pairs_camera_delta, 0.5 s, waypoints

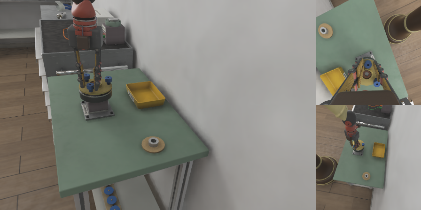R -225 -76 762, -9 84 54, -100 -5 -9, 33. Camera 507, 9 -84 -54

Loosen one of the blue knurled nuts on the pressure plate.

position x=+0 y=+0 z=+0 rotation rx=-0.3 ry=+2.2 rz=+1.5 grip=-33
